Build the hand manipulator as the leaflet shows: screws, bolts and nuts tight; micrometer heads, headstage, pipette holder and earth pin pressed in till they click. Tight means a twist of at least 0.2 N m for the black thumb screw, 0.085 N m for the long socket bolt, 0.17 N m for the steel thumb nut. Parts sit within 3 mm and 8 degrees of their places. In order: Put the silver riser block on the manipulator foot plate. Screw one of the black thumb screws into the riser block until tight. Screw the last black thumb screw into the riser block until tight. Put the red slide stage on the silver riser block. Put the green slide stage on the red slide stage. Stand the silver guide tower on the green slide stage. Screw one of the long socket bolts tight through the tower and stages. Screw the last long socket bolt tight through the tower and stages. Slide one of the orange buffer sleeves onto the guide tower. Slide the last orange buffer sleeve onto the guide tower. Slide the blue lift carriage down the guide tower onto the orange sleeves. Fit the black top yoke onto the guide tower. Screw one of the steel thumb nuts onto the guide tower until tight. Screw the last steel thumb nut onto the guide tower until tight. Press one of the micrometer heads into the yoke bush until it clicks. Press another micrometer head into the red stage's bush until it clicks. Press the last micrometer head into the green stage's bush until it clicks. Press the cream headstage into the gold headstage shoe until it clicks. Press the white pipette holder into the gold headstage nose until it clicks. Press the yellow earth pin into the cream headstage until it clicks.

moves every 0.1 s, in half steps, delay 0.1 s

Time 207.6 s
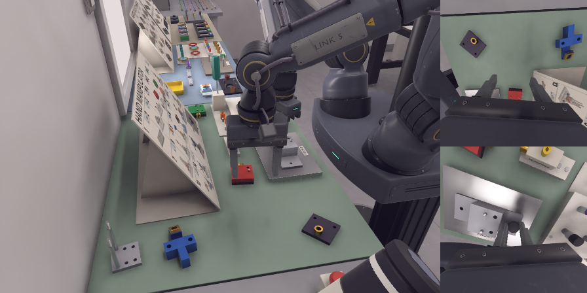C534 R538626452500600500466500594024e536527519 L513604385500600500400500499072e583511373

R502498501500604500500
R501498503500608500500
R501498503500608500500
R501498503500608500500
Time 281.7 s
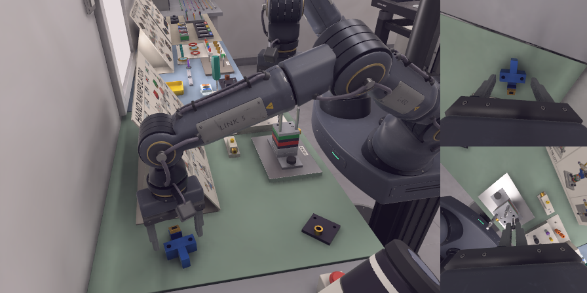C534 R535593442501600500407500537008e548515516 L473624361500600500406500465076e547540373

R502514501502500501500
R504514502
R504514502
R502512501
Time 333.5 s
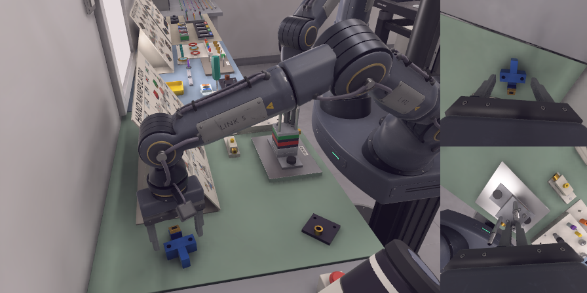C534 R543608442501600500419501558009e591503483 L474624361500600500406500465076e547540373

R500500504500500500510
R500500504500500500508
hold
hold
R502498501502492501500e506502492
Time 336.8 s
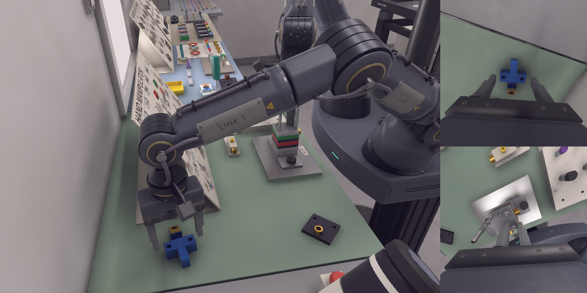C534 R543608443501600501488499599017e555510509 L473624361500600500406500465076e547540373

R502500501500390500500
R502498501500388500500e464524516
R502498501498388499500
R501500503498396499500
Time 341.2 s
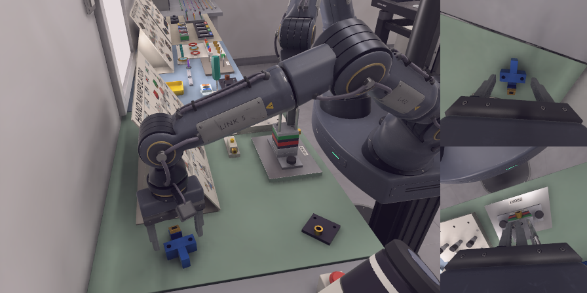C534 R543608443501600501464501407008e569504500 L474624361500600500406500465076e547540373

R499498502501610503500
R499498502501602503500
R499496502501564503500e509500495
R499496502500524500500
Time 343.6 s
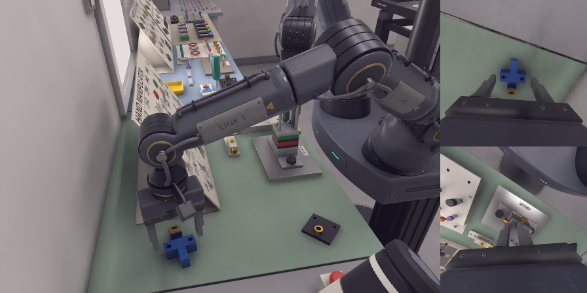C534 R543608443501600501582500443016e561507506 L473624361500600500406500465076e547540373

R502500501498390499500
R502500501498390499500
R502498501500392500500
R501498503500392500500
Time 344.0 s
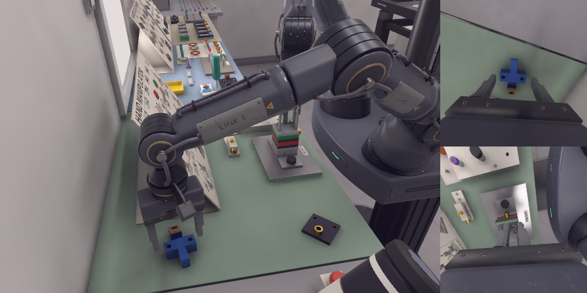C534 R543608443500600501595499531016e556510509 L473624361500600500406500465076e547540373

R502500501498392499500
R502500501498394499500
R502498501500392500500
R501498503500392500500e464524514
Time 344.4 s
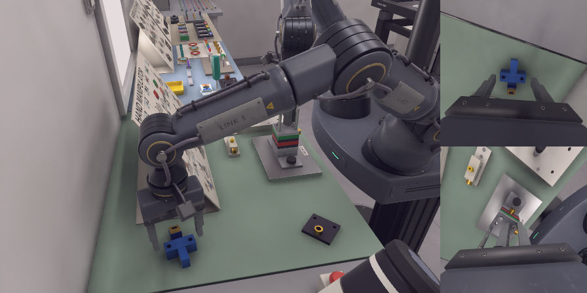C534 R543608443500600501544499590016e550513511 L473624361500600500406500465076e547540373

R501500503498392499500
R501500503498392499500
R502500501500390500500
R504500502500392500500
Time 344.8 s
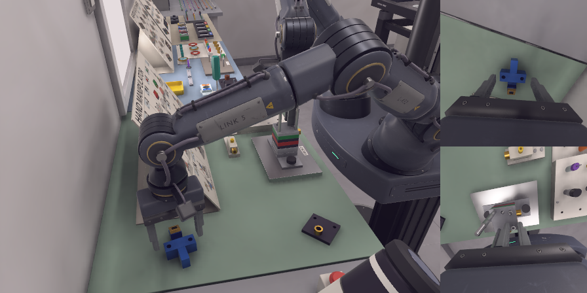C534 R543608443500600501466499594016e543519514 L473624361500600500406500465076e547540373

R502498501498396499500
R502498501498434499500
R502500501500476500500
hold
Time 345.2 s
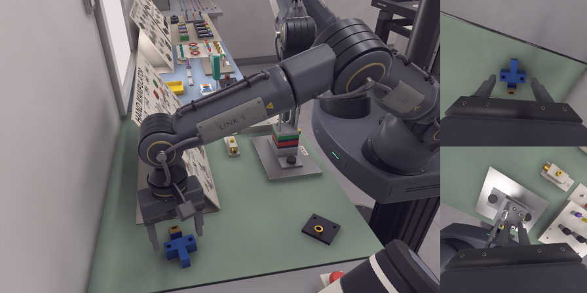C534 R543608443500600501433500574016e539522516 L473624361500600500406500465076e547540373

R502500501500500500483
hold
R501498503
hold
hold
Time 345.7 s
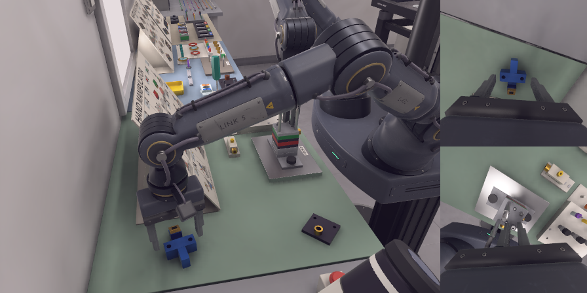C534 R543608443501600500432500574009e539522516 L474624361500600500406500465076e547540373

hold
R501498503502508501500
R501498503502546501500
R501498503502586501500
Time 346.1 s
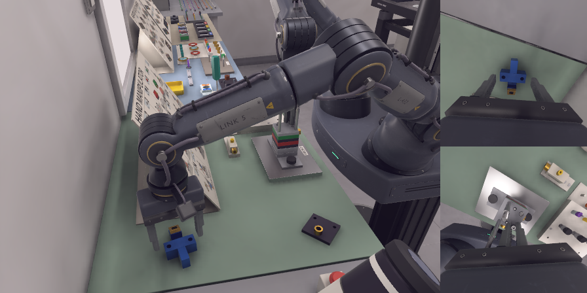C534 R543608443501600501443500582009e540521515 L473624361500600500406500465076e547540373

R501498503502606501500
R501498503501610503500
R501498503501610503500
R501498503502610501500
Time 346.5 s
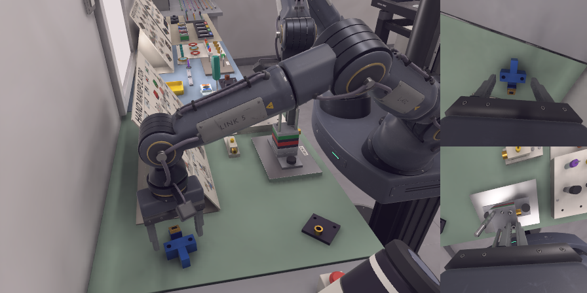C534 R543608443501600501519499598009e547515513 L474624361500600500406500465076e547540373

R501498503502610501500
R501498503501610503500e523486489
R502498501501608503500
R500498500500610500500
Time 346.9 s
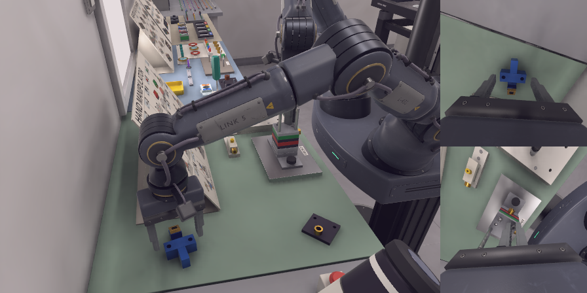C534 R543608443501600501584499554009e553512510 L473624361500600500406500465076e547540373

R500498500500610500500
R500498500501608503500
R500498500501608503500
R500498500501612503500
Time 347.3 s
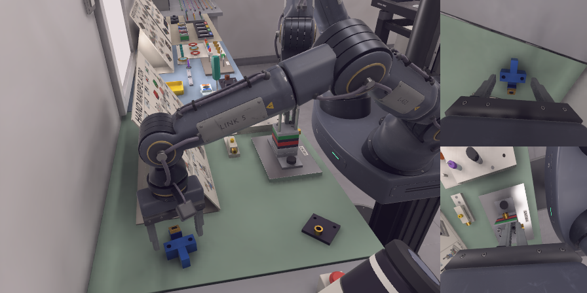C534 R543608443501600501597499476009e558508507 L474624361500600500406500465076e547540373

R499498502501610503500
R499498502501610503500
R497498501499610502500
R497498501501610503500
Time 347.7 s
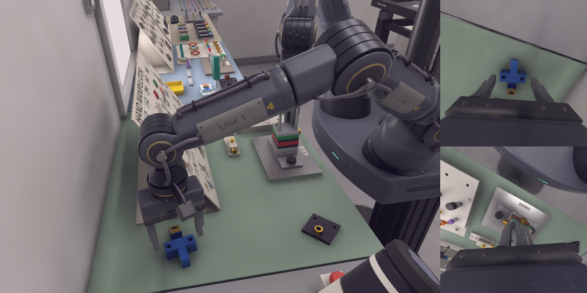C534 R543608443501600501540500408009e564506504 L474624361500600500406500465076e547540373

R497498501501610503500
R497498501501610503500
R497498501501608503500
R499498502501610503500
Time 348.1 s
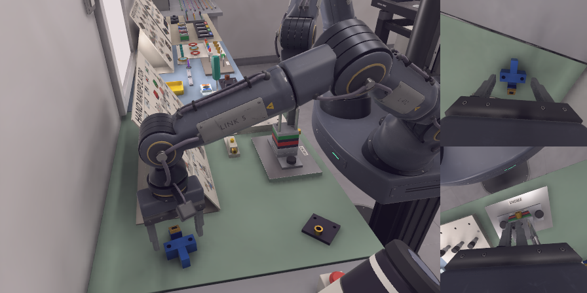C534 R543608443502600501461501408009e569504500 L474624361500600500406500465076e547540373

R498498504501608503500
R498498504501608503500
R498498504501612503500
R498498504501610503500
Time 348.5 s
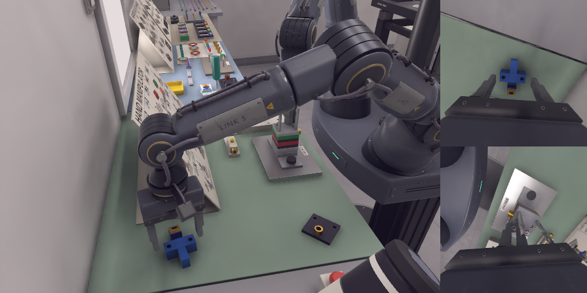C534 R543608442501600500406501465009e574503497 L474624361500600500406500465076e547540373

R498498504501610503500
R498498504502602501500
R498498504502564501500
hold
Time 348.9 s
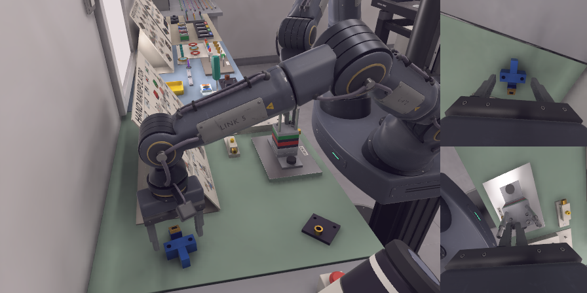C534 R543608442501600500403501523009e579502494 L474624361500600500406500465076e547540373

hold
hold
R498498504501500503510
R500498504501500503508
hold
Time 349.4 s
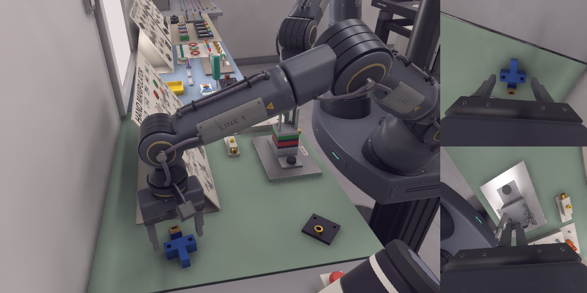C534 R543608442501600500403501524009e579502493 L473624361500600500406500465076e547540373

hold
R501498503
hold
R502500501500474500500
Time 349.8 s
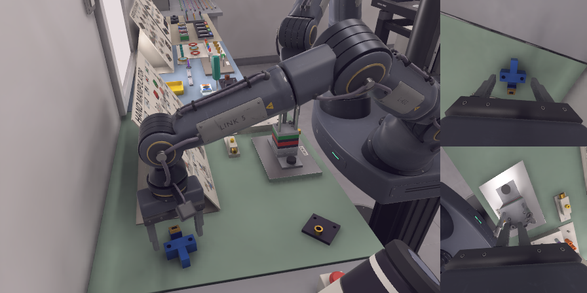C534 R543608443500600500403500524017e579502494 L473624361500600500406500465076e547540373

R502500501501430498500
R501498503501402498500
R501498503498392499500
R502498501498388499500
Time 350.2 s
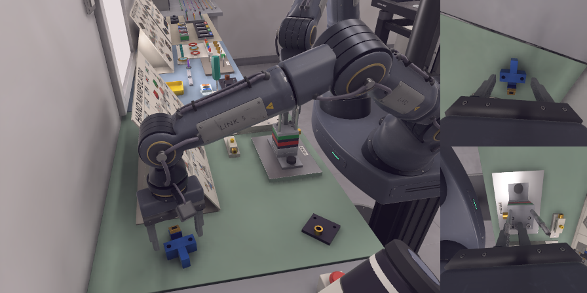C534 R543608443501600501407501463017e575503496 L473624361500600500406500465076e547540373

R502500501498388499500e467506522
R502500501498392499500
R501500503498392499500
R503498504500390500500
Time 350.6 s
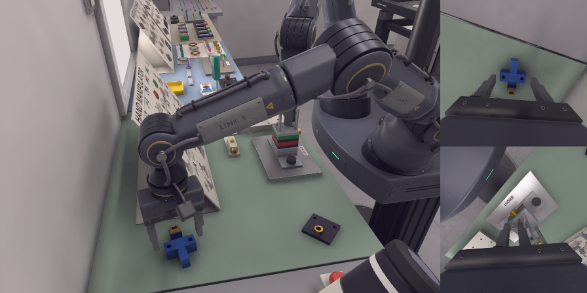C534 R543608443501600501474501403017e569504501 L473624361500600500406500465076e547540373

R504498502500392500500
R502500501499392497500
R501500503499392497500
R501500503498390499500
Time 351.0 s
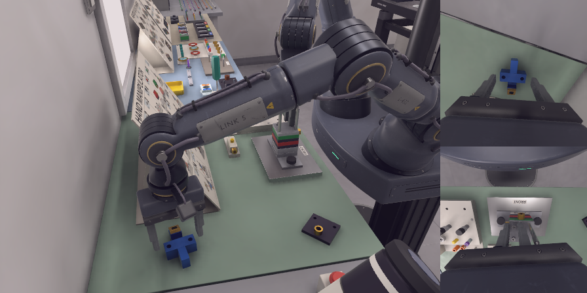C534 R543608443501600501542500409017e564506504 L473624361500600500406500465076e547540373

R502500501500388500500
R502500501500390500500
R502498501498392499500
R501498503498390499500
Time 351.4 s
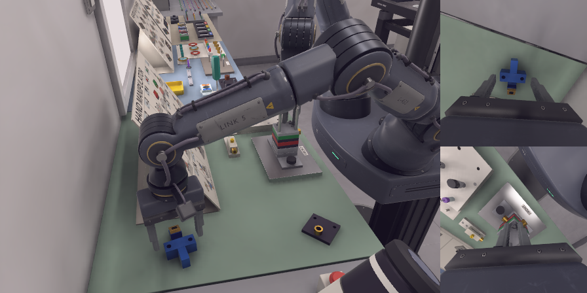C534 R543608443501600501598499479017e559508507 L473624361500600500406500465076e547540373

R501500503500392500500
R502500501500392500500
R502500501498392499500
R502500501498390499500
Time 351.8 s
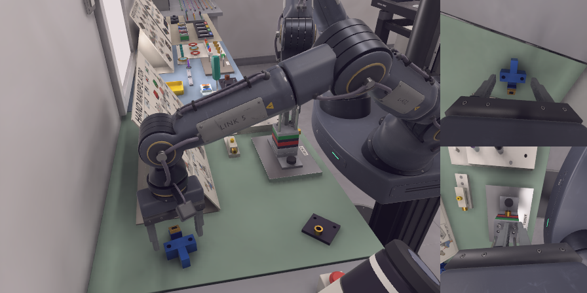C534 R543608443501600501583499556017e554511510 L473624361500600500406500465076e547540373

R502500501500390500500e466524515
R502498501500390500500
R501498503498392499500
R502498501498390499500
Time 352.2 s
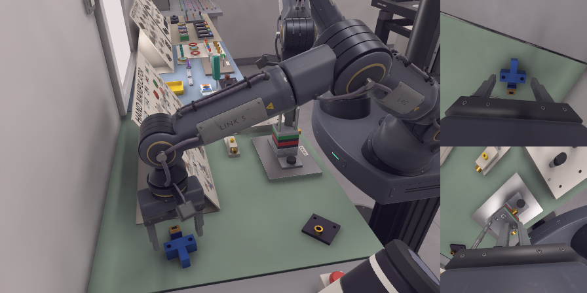C534 R543608443501600501516499599017e547516513 L473624361500600500406500465076e547540373

R504500502500390500500
R502500501500390500500
R501500503498392499500
R501500503498414499500
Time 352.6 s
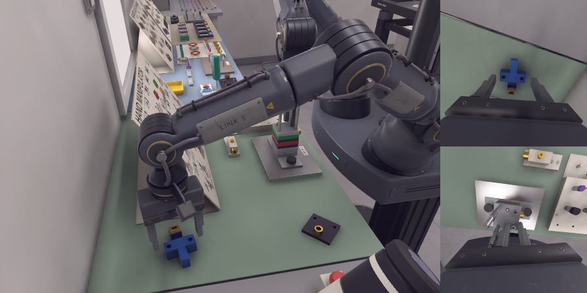C534 R543608443501600500441500581017e541521515 L473624361500600500406500465076e547540373

R502500501500458500500
hold
hold
R501498503500500500483
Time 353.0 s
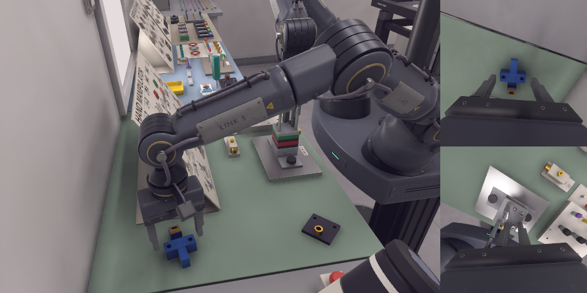C534 R543608443500600501433500574017e539523516 L473624361500600500406500465076e547540373

hold
hold
hold
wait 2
R501500503500524500500
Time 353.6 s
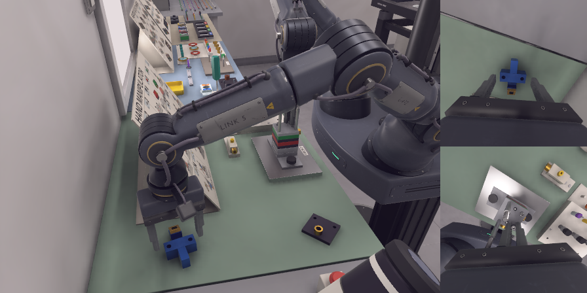C534 R543608443501600501433500574009e539523516 L474624361500600500406500465076e547540373

R501500503500568500500
R501500503502600501500
R501500503502608501500
R501500503502608501500e523478489
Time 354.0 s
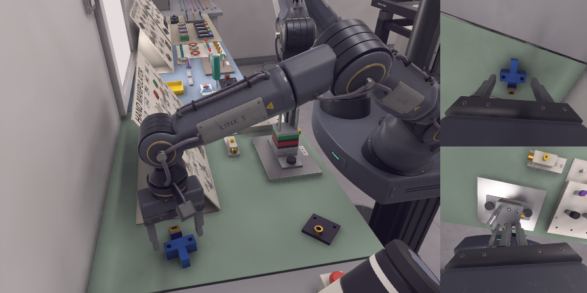C534 R543608443501600501489500599008e545518514 L473624361500600500406500465076e547540373

R501500503501608503500
R501500503501608503500
R501500503502608501500
R501500503502610501500
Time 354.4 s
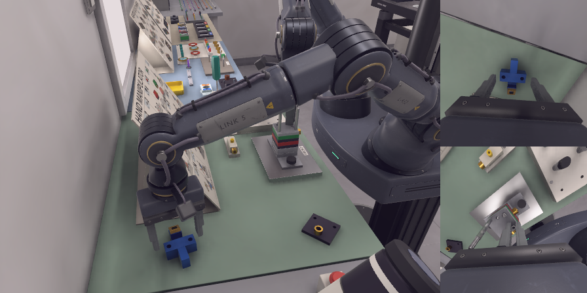C534 R543608443501600500556499583008e551513511 L474624361500600500406500465076e547540373

R499500502502610501500
R500498500502608501500
R500498500502612501500
R500498500501610503500
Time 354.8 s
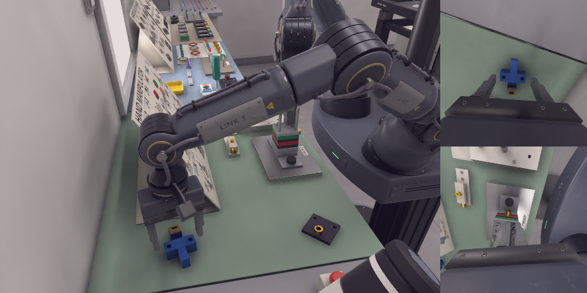C534 R543608443501600501599498517008e556509508 L474624361500600500406500465076e547540373

R500498500501610503500
R499498502501610503500
R499498502501610503500
R499498502501610503500
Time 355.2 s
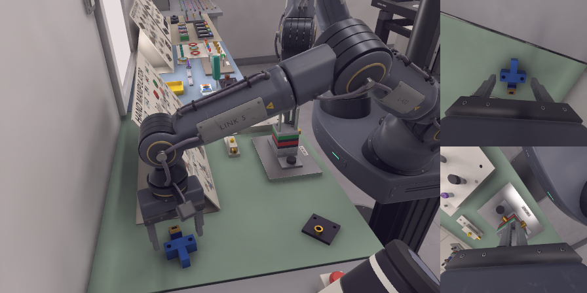C534 R543608443501600501573500431008e562507505 L474624361500600500406500465076e547540373

R499498502501608503500
R497498501501610503500
R497498501501610503500
R497498501501610503500
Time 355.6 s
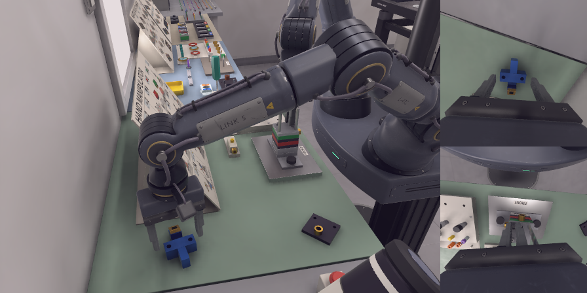C534 R543608443501600501510501401008e567505501 L474624361500600500406500465076e547540373

R499498502501608503500
R499498502501612503500e519496487
R498498504501610503500
R498498504501608503500
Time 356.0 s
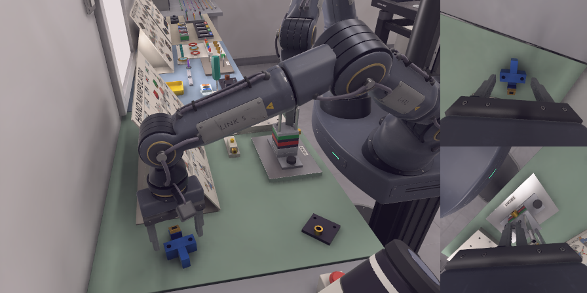C534 R543608443501600501435501424008e572503499 L474624361500600500406500465076e547540373

R498498504501610503500
R498498504502610501500
R498498504502612501500
R498498504503584504500
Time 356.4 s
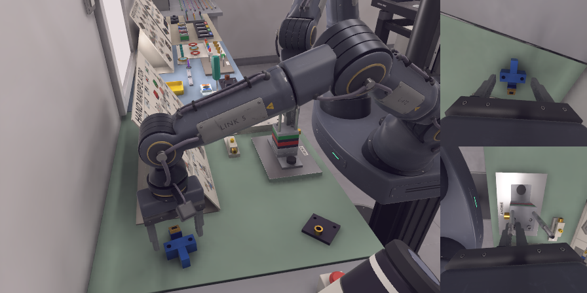C534 R543608442502600500400502506008e577502495 L474624361500600500406500465076e547540373

R498498504501540503500
hold
hold
R498498504502498501510
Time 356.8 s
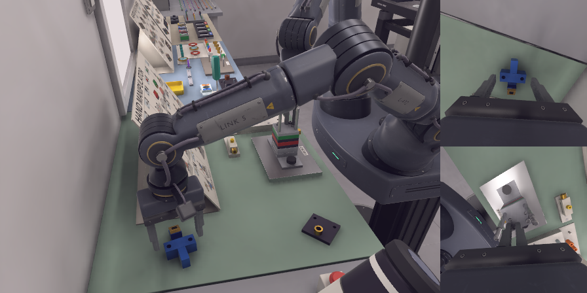C534 R543608442501600500403501524008e579502494 L474624361500600500406500465076e547540373

R498498504502498501508
hold
hold
hold
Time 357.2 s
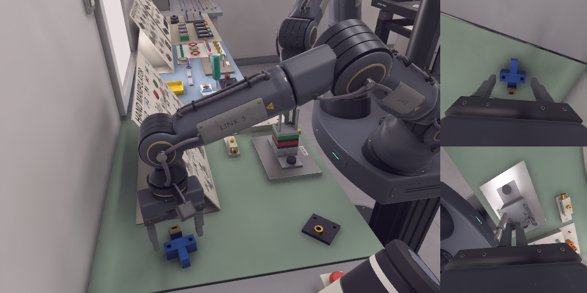C534 R543608443501600501403501524016e578502493 L473624361500600500406500465076e547540373

R504498502
R504498500500492500500
R504500502500454500500
R501500503498414499500
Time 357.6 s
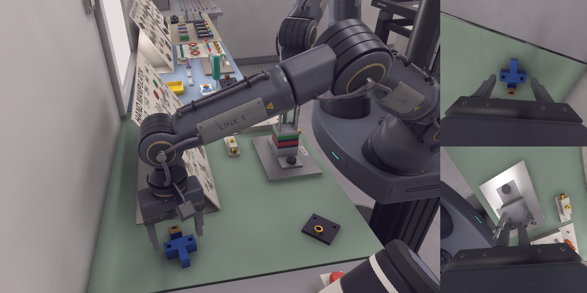C534 R543608443501600501402501518016e578502494 L473624361500600500406500465076e547540373

R501500503498394499500
R502498501500392500500
R502498501500390500500
R501498503498392499500
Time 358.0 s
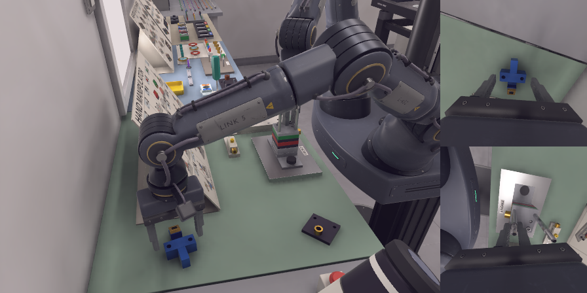C534 R543608443500600501424501435016e572503498 L473624361500600500406500465076e547540373

R501500503499392497500
R502500501499390497500
R502498501498392499500
R502498501498392499500
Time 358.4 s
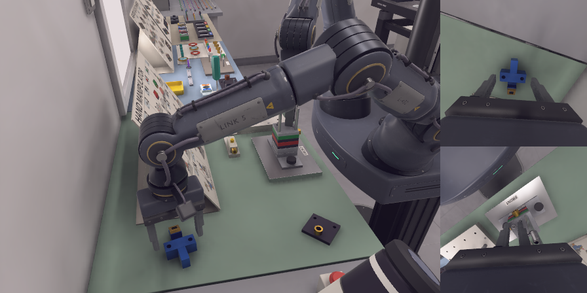C534 R543608443501600501494501400016e567505502 L473624361500600500406500465076e547540373

R503498504500390500500
R501500503500388500500
R502500501498390499500
R502500501498392499500
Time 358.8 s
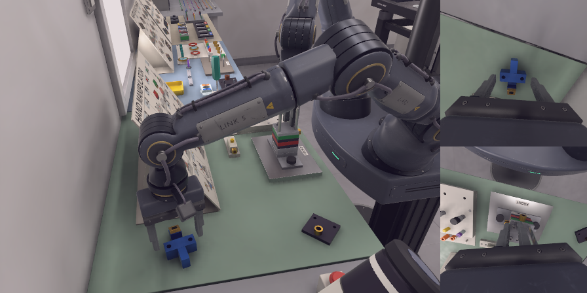C534 R543608443501600501568500426016e562506505 L473624361500600500406500465076e547540373

R502498501500390500500e468514516
R501498503500390500500
R501500503498392499500
R504500502499390497500
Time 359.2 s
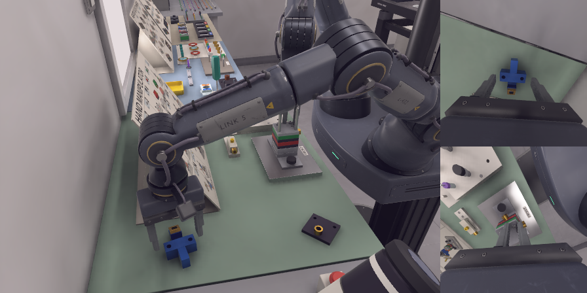C534 R543608443501600501599500489016e556509508 L473624361500600500406500465076e547540373

R502500501500392500500
R502500501500390500500
R502498501500390500500
R502498501498392499500
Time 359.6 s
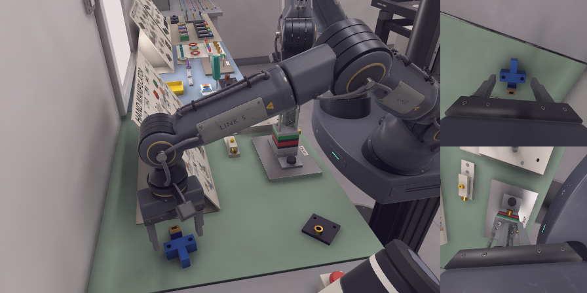C534 R543608443501600501576499565016e551513511 L473624361500600500406500465076e547540373

R502500501498390499500
R501500503498388499500
R501498503500390500500
R502498501500392500500
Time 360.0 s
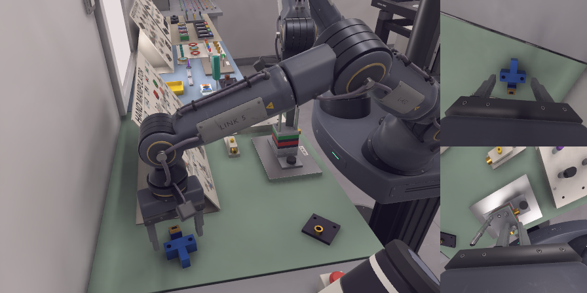C534 R543608443501600501505499600016e545517514 L473624361500600500406500465076e547540373

R502500501498392499500e464534511
R502500501498398499500
R501500503500436500500
hold
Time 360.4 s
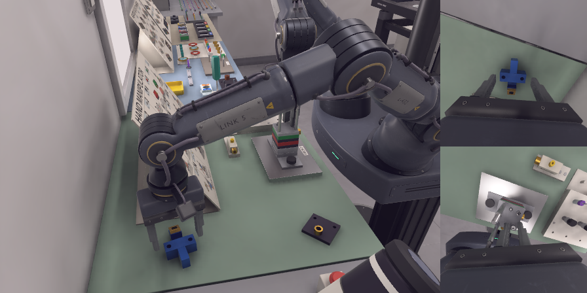C534 R543608443500600501434500575016e539523516 L473624361500600500406500465076e547540373

hold
R502498501500500500484
hold
hold
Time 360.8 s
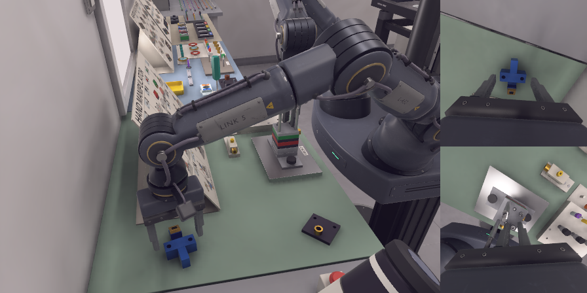C534 R543608443501600501432500574011e539523516 L473624361500600500406500465076e547540373

hold
R501500503500508500500
R501500503500546500500
R501500503500586500500
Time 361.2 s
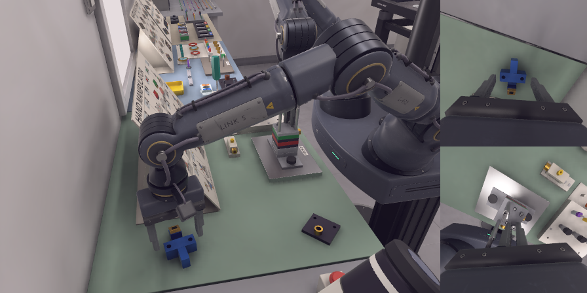C534 R543608443501600501443500582009e540522515 L473624361500600500406500465076e547540373

R501500503502606501500
R501500503502612501500
R501500503501610503500
R501500503501610503500
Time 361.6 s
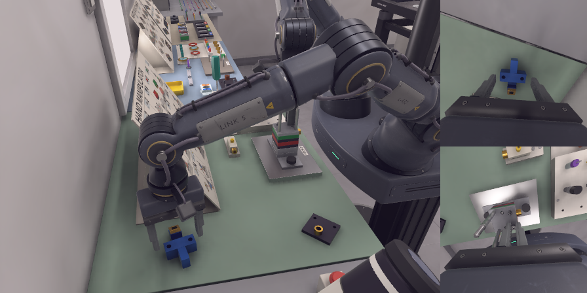C534 R543608443501600500528499596009e547516513 L474624361500600500406500465076e547540373

R501500503502612501500
R501500503502612501500
R502500501502608501500
R500498500502608501500
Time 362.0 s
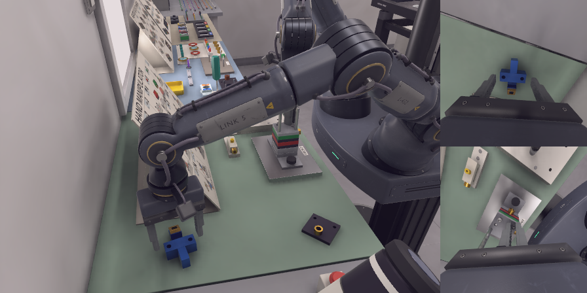C534 R543608443501600501584499554009e553511510 L474624361500600500406500465076e547540373

R500498500501610503500
R500498500501610503500
R500498500501610503500
R500498500499610502500e519490489
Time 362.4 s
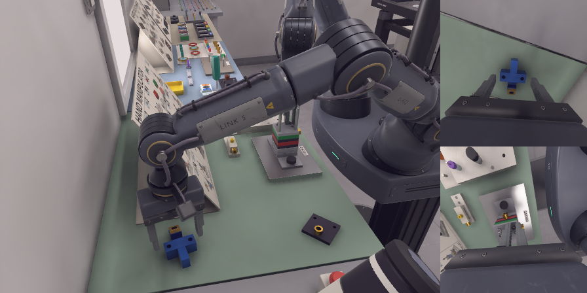C534 R543608443501600501597499475009e559508507 L474624361500600500406500465076e547540373

R499498502499608502500
R499498502501612503500
R497498501501610503500
R497498501501608503500
